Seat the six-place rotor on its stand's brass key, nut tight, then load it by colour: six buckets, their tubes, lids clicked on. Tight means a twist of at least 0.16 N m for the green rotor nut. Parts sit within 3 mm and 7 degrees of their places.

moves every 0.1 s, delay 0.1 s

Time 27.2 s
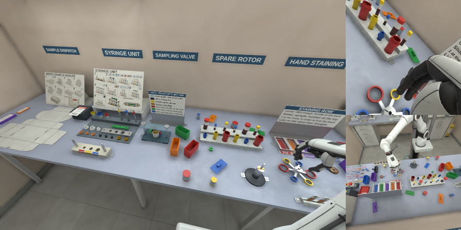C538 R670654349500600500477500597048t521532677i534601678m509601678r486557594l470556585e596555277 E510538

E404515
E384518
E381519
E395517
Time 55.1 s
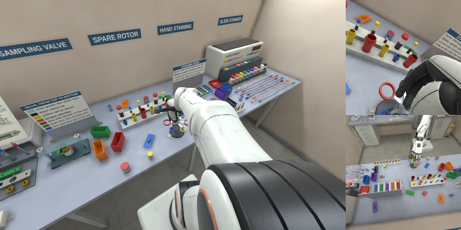C544 R501639380500600500481500598026t522540677i534594678m509581672r486557594l470555584e519534255 E468545

R515503517m501531511
R520506516m501532511
R521508513m497522506
R509501507m498491498
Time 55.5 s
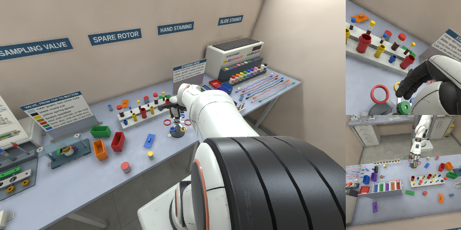C545 R505639386500600500480500598039t522540677i534594678m511608682r486557594l470555584e518532261 E468545

R502498502m499483495
Rm500484495
Rm500493498
hold
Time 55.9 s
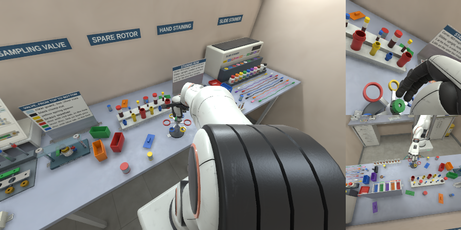C545 R507640387500600500480500598034t522540677i534594678m509596678r486557594l470555584e517532262 E468545

hold
R507500498
R513500496
R515500496
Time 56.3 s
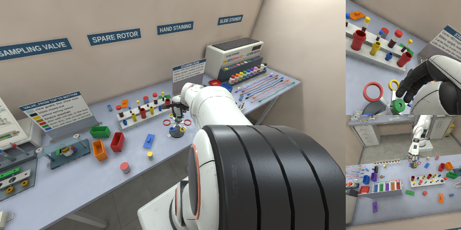C545 R508640387500600500480500598033t522540677i534594678m509594678r486557594l470555584e517532262 E468545

R515500495i500498500
R513500492
R509500488i500494500
R504500485i499493499
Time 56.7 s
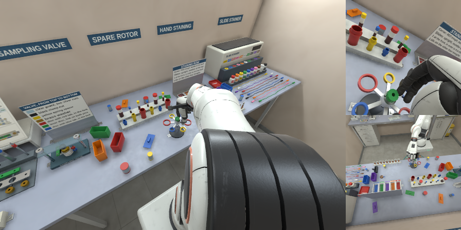C545 R514640385500600501481499598035t522540677i534598679m509594678r486557594l470555584e516532260 E468545

R498501483i499491499
R491501484i500490498
R486500488i501493498
R480500492i502493498
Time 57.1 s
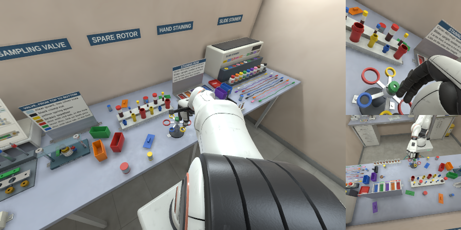C545 R515640379501600501482499598033t522540677i531594679m509594678r486557594l470555584e514534253 E468545

R480500497i502502500
R483501498i502506502
R482501496i502507502
R481502498i501506501m502508503
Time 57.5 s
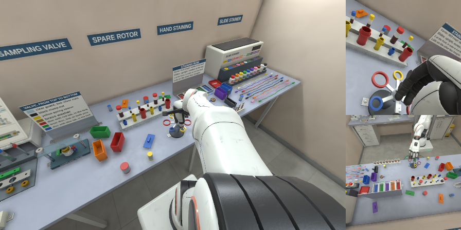C544 R508640377500600501482499598026t522540677i534587677m508587676r486557594l470555584e516535250 E468545

R481503502i500503501m502511504
R485504508i499502500m502513505
R489504513m502515505
R495504516m501517506
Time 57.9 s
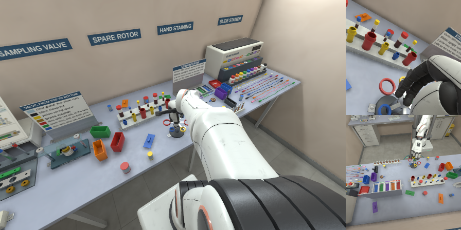C544 R502639378500600501481499598027t522540677i534593678m509584674r486557594l470555584e519535251 E468545

R501504518m501519506
R502503518m500519506
R500501516m499508502
R504499512m499494499
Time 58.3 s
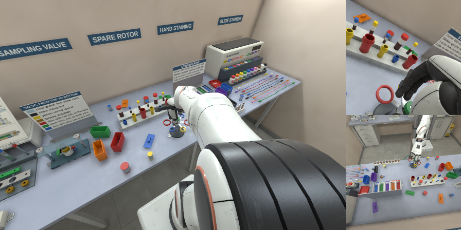C545 R501640384500600500480500598037t522540677i534593678m510603680r486557594l470555584e519533259 E468545

R511499508m499490497
R515499503m499490497
R514500498
R509500498
